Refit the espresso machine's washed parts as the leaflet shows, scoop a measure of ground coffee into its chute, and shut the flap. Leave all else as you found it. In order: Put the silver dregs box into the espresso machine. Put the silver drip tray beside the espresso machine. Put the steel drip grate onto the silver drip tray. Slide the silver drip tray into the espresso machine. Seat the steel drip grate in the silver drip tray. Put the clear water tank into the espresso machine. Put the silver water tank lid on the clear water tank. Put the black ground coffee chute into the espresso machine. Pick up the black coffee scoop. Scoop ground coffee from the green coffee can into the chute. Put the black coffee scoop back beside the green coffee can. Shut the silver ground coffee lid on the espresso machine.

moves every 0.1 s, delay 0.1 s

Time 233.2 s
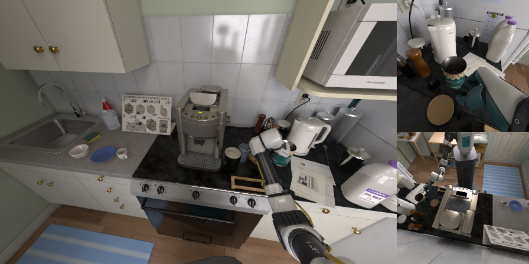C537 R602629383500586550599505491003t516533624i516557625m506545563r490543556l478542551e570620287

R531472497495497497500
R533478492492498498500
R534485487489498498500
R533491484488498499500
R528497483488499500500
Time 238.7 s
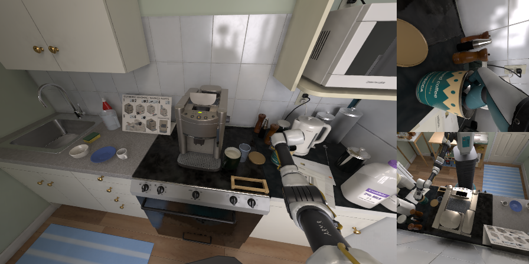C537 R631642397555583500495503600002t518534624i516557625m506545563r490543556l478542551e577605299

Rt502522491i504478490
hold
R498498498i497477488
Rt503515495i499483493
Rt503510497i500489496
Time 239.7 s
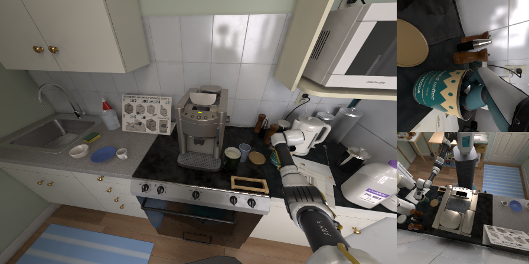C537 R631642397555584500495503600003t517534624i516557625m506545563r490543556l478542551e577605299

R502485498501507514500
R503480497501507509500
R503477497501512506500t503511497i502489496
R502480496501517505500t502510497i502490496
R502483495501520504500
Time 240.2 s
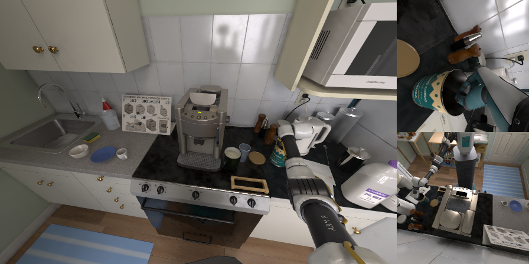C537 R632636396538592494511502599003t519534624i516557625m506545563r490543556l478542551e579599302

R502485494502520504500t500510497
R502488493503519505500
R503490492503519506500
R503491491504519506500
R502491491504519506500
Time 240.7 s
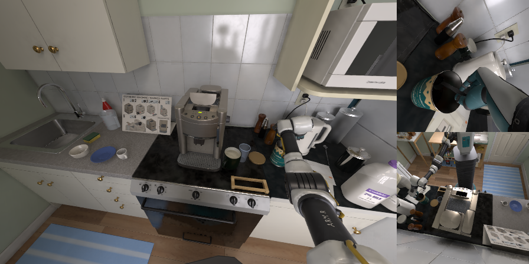C537 R633630393526596487543501590003t519533624i516557625m506545563r490543556l478542551e578596305

R501492491504519506500
R501492492504519506500
R500493491506519506500
R499494490507519505500
R497496489508518504500
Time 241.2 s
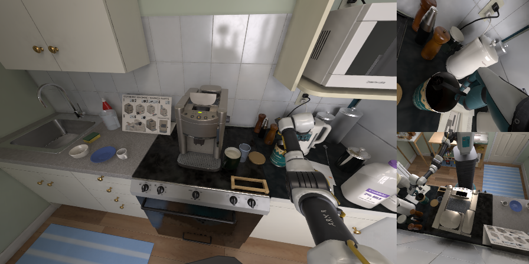C537 R634628390511599489570500572003t519533624i516557625m506545563r490543556l478542551e578595305

R496496489509518504500
R495496489509517504500
R495496489510517504500
R495497489510517504500
R495498489510518505500
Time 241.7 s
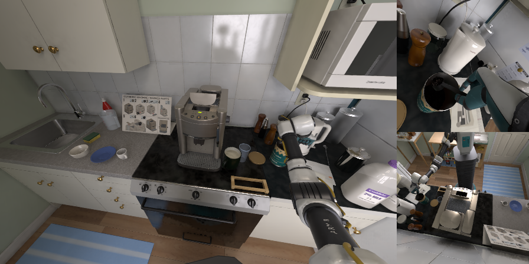C537 R632627386503600503588496547003t519534624i516557625m506545563r490543556l478542551e581601299

R495497490509518505500
R495497490510518504500
R494497490511517504500
R494497489512515503500
R494497491515512502500t499510497
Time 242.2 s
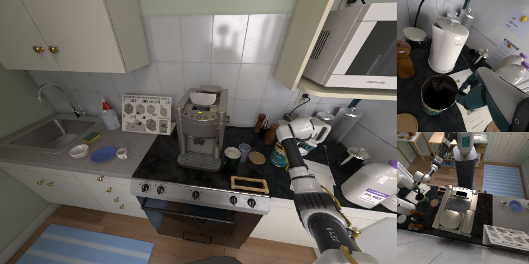C537 R629627382499598521598497518003t519534624i516557625m506545563r490543556l478542551e584606293

R493497492517510500500
R493498493518509499500
R493497493518509499500
R493498493519509499500
R492498494519509499500
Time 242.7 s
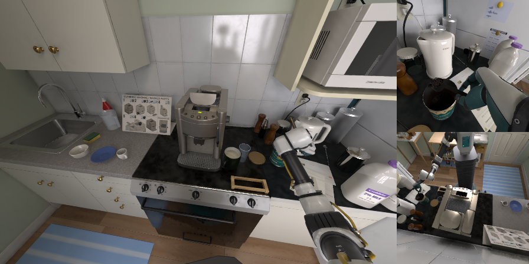C537 R627626380505588548600495499003t518534624i516557625m506545563r490543556l478542551e589612282

R492499494519509499500
R493498495517508499500
R495499496512505500500
R497498498505502500500
R499498499
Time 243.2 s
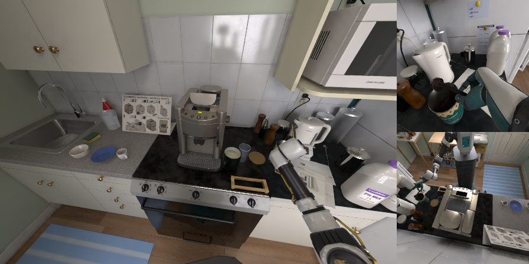C537 R625625379513572568599496485003t518534624i516557625m506545563r490543556l478542551e590617273

hold
hold
hold
hold
hold
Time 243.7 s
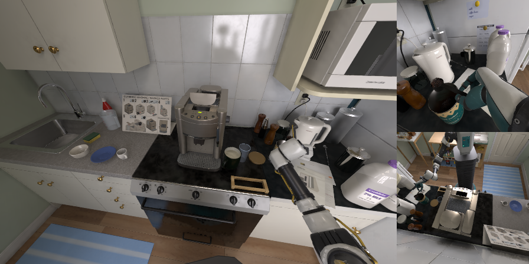C537 R625625378513572568599496485003t518534624i516557625m506545563r490543556l478542551e590617272

hold
hold
hold
hold
hold
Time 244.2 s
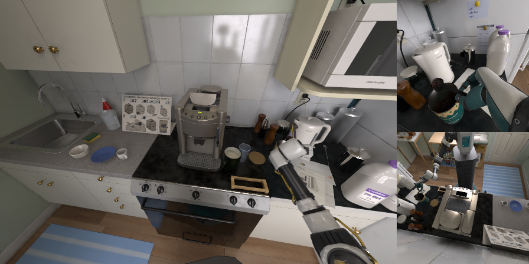C537 R625625378513572568599496485003t518534624i516557625m506545563r490543556l478542551e590617272

hold
hold
R498491500
R496484501500500499500
R489480503499498498500
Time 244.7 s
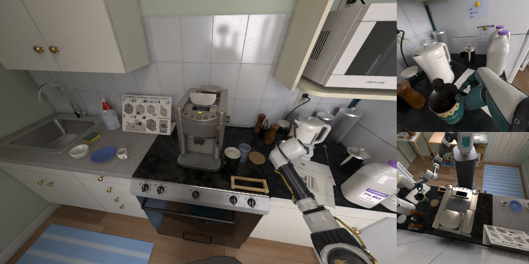C537 R624623379513572568599496485003t518534624i516557625m506545563r490543556l478542551e590616273

R481481506497496496500
R472482509495494495500
R465481512494492494500
R457483513492490495500
R453485514491489496500
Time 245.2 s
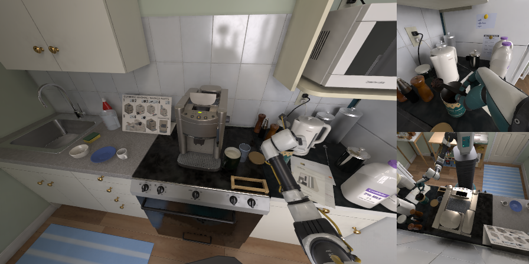C537 R613615383513576564599487495003t518534624i516557625m506545563r490543556l478542551e582618280

R450487514490488499500
R451488514490488501500
R456486512491488502500
R463483510492489502500
R470478508494489502500
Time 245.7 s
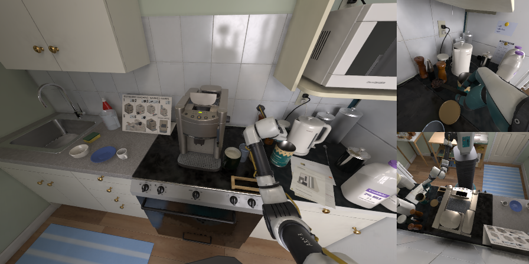C537 R590609389501585552598488517003t518534624i516557625m506545563r490543556l478542551e563619292

R474473507496490501500t501510498
R479468506497490500500
R484463505498491500500
R488458504499491499500
R491453502501492498500
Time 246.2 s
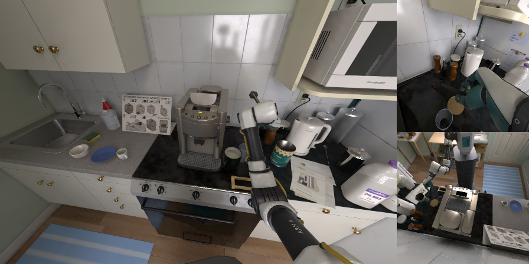C537 R579595392492589546593490534003t518533625i516557625m506545563r490543556l478542551e555612302

R492451500501492497500
R493450499501491497500
R491454499501491498500
R490459499501492498500
R487467499501492499500
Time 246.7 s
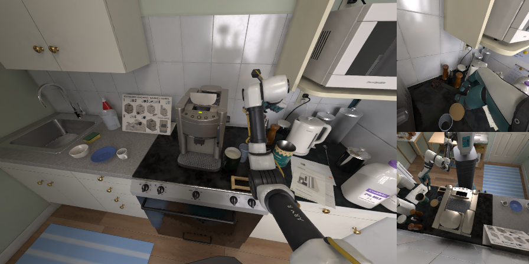C537 R575573393489588546587486547003t518533625i516557625m506545563r490543556l478542551e552600312

R484471500500492499500
R481476500500491499500
R479480501499491500500t502511497i501490497
R477484502499491500500
R474487503498491501500
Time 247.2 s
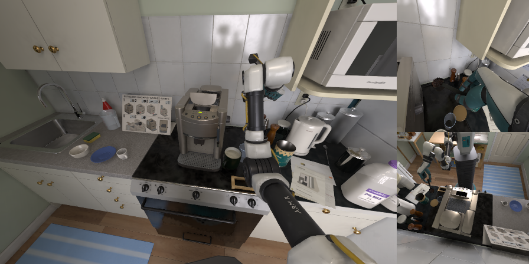C537 R566561394484589543579485560003t519534625i516557625m506545563r490543556l478542551e548591317

R471491504498490501500
R468493504498490501500
R465496504498490501500
R462498504497489501500t500510496
R459500504497489502500
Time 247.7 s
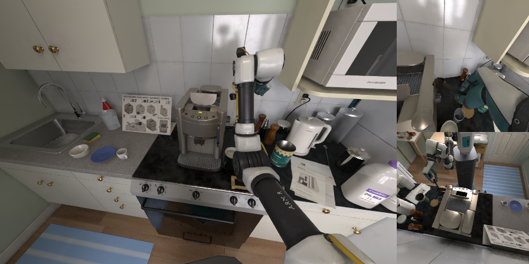C537 R551558396476590536568489573002t519534625i516558626m506545563r490543556l478542551e539585319

R457502504496489502500
R456503502496489502500
R457504501496489502500
R460505500497490501500t499509498i502489496
R465504499497491501500
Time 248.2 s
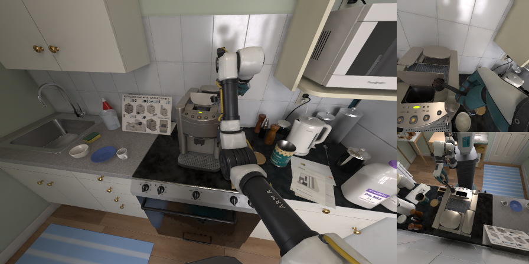C537 R530560397468591524553496585002t519534624i516558626m506545563r490543556l478542551e528582319

R472503499498493501500
R479502499499495501500
R487501498499497501500
R494499498
hold
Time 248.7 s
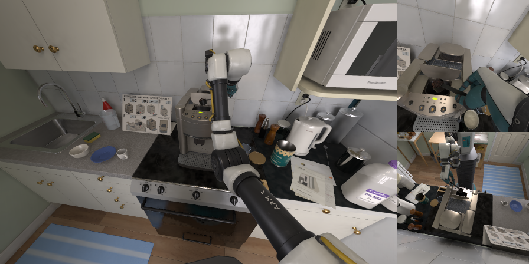C537 R519563397464592518545500589003t518533625i516557625m506545563r490543556l478542551e522582317

hold
hold
Rt501511497
R499498498
hold
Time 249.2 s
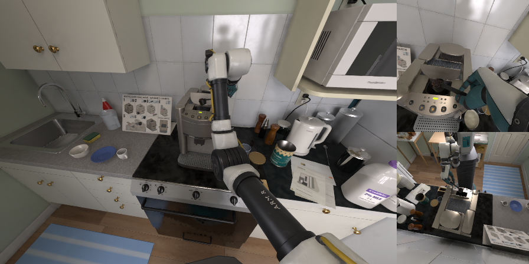C537 R519562397464592518545500589003t518533625i516557625m506545563r490543556l478542551e522581318

hold
R499498498
hold
hold
hold
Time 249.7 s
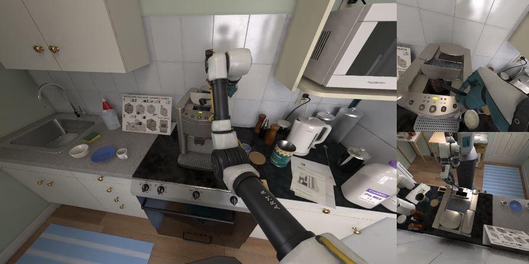C537 R519562397464592518545500589003t519533625i516557625m506545563r490543556l478542551e522581318

hold
hold
hold
hold
R500501506499501498500
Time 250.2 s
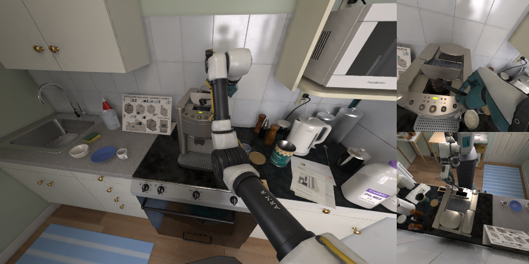C537 R519562397464592518545500589003t519533625i516557625m506545563r490543556l478542551e522581318

R501503513499500496500
R500502513503498493500
R499500507508495490500
R497498501511493489500
R497497499512492489500
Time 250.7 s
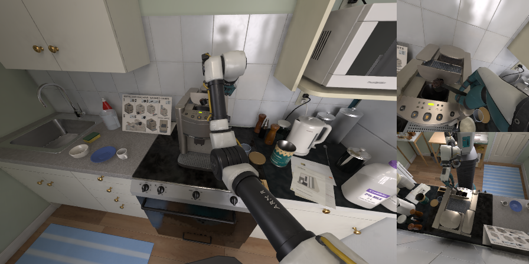C537 R520564402474594522541490591003t519533625i516557625m506545563r490543556l478542551e521581317

R497496498513492489500
R498497499513492489500
R499498499513492489500
R500498500513492489500
R500498499513491489500
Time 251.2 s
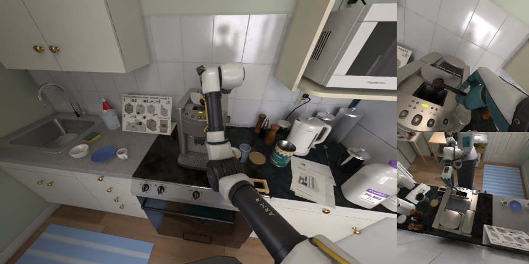C537 R520563403487591539524464590003t519533625i516557625m506545563r490543556l478542551e518589314

R500498499513492490500t500512496
R500499499514492490500t500511497
R499500500514492490500
R499500500514493489500t501512496i502489496
R499499500514493489500t501514495i502487495
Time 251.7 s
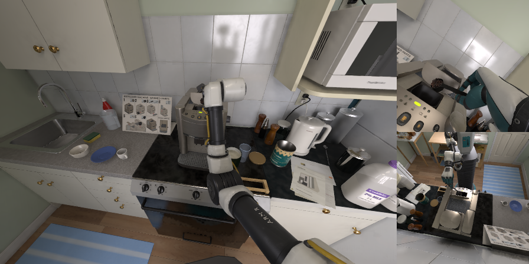C537 R521563404496581558503442581003t518533625i516557625m506545563r490543556l478542551e519599309

R498500499513493489500t501512496i502489496
R498499499513493490500
R498500498514493490500t501513496i502486495
R497500498514493489500t500511497i501488496
R497500498514494489500t501513496i502486495
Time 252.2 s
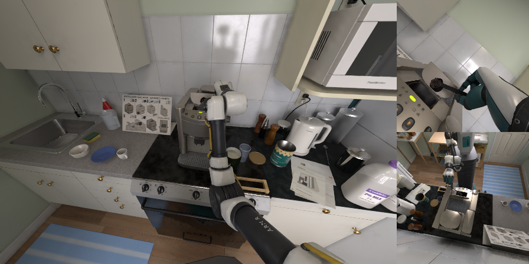C537 R520563405501566575482426565002t518534624i516557625m506545563r490543556l478542551e521608303

R496499498514494489500t501516495i503484494
R496500496514494489500t501518494i503482493
R495500495514494489500t502520492i504480491
R495499495514495489500t502522491i504478490
R494499495514495489500t502520493i504480492
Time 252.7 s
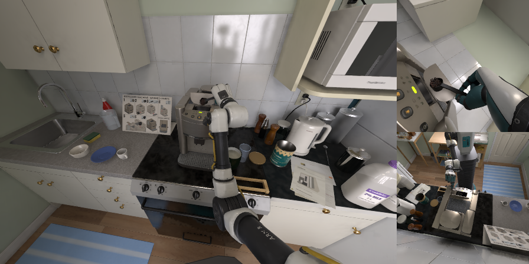C537 R519563405504545589461419543002t518534624i516557625m506545563r490543556l478542551e523615297

R494499495514494489500t501522492i504478490
R495499494515494489500t502519493i501479491
R496499494515494489500t504521492i499476489
R495499494514495489500t506521492i502477490
R495498494514495489500t503518493i503481492
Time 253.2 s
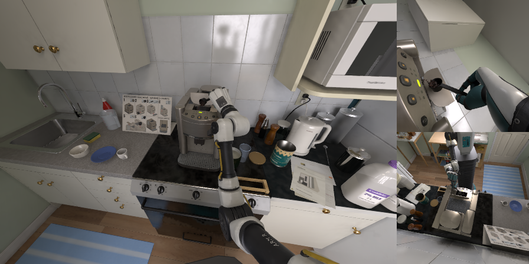C537 R517562403502521598443420519002t518534624i516557625m506545563r490543556l478542551e528621292

R494499495514494489500t501516494i502484493
R495499495514494488500t501519493i504482492
R496499494514494488500t500521492i504480491
R496500494514494488500t500522492i504478490
R496499494513494488500
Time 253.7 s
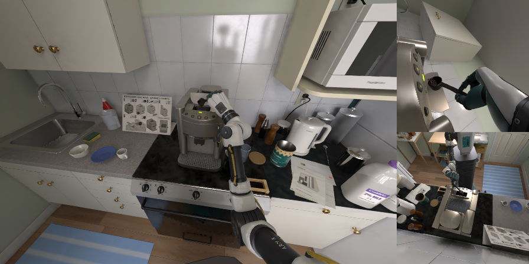C537 R515561401495498600427431495002t519534624i518557625m506545563r490543556l478542551e538624290

R495500494513494487500
R495500494513494487500
R496500494513494488500
R496499494512494488500
R497498496508496492500
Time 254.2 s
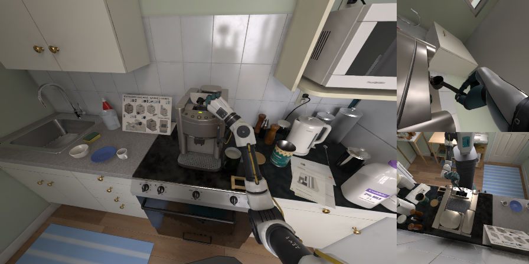C537 R512561399483478596417451474001t519534624i516557625m506545563r490543556l478542551e552623291

R498498497t500518493i503481492
Rt500516494i503484493
R498498498500499500500t499509497i501490496
hold
hold
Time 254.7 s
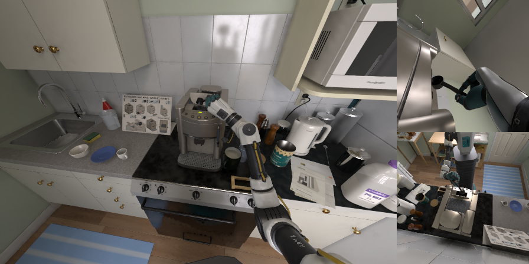C537 R512561398479474594415457470002t519534624i516557625m506545563r490543556l478542551e557621292

Ri502490497
hold
hold
R499495499494502505500
R500491499489505510500
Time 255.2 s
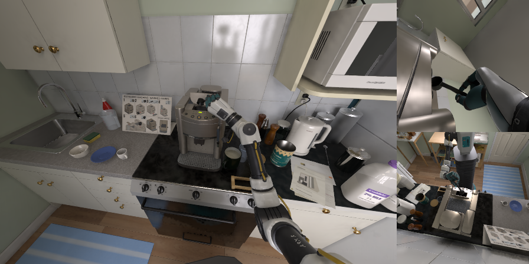C537 R512561398480475595415456470003t518534624i516557626m506545563r490543556l478542551e557621292

R500489498486506513500t500511497i501488495
R501488497486507514500t501513496i502486494
R503488496486507514500t501516495i503484494
R505488495486507514500t501519494i503483493
R506489494485507513500t501521493i503481492
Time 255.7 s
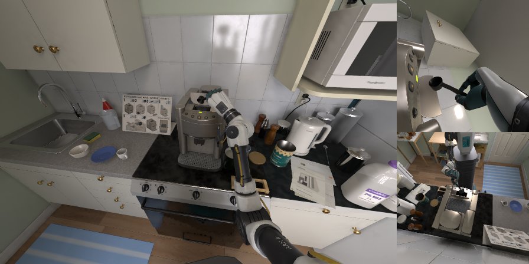C537 R514558398492495600425434491002t518534624i517557625m506545563r490543556l478542551e543624291

R507487492485507513500t502522492i504478490
R508485486488505513500
R509484479491504513500
R511487474492504514500t500518493i503481492
R513489472492505516500t499511497i502488496
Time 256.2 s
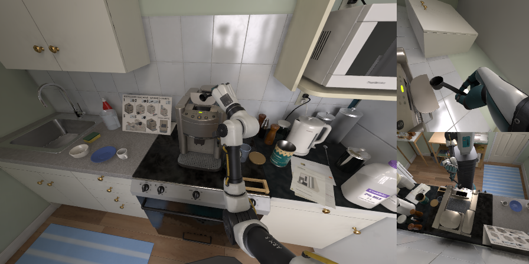C537 R519553392499515599442419512002t519534624i516557625m506545563r490543556l478542551e532623291

R514493474491506517500t500509497i502490496
R515495477492507517500t500511496i502487495
R517498480492508517500t501514495i503485494
R518501482492508517500t501517494i503484493
R520503484492508517500t501519493i503481492
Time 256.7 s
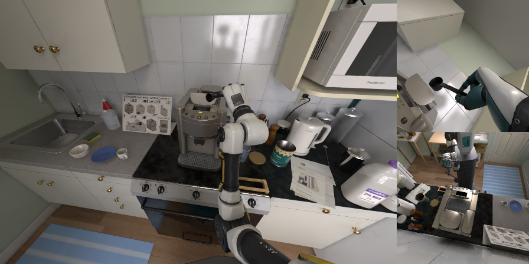C537 R528551381503530595470409529002t518534624i516557625m506545563r490543556l478542551e525624287

R521504485493509517500t501521492i503479491
R522505487493511517500t501522492i504479491
R522507490494512516500
R524509493494512515500t502522492i502478490
R526512496494513515500
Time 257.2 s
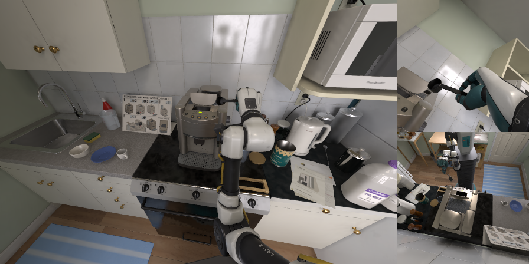C537 R539555375508543590503410543002t518534624i516557625m506545563r490543556l478542551e524625285

R527513499494514514500
R527516501494515513500
R527518503494515513500
R528521505495516513500
R529523506495516512500
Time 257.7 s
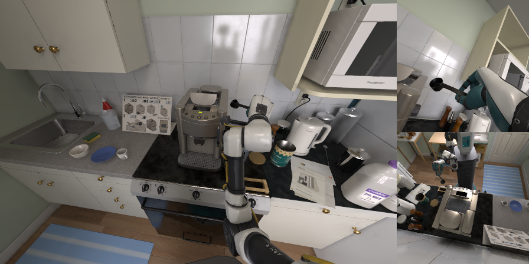C537 R553564375517555582535419547002t519534624i516557625m506545563r490543556l478542551e532627286

R528526506495516512500
R526530505496516512500
R524533504496516513500
R521536502497516513500
R519537500497516513500t501520493i504481492
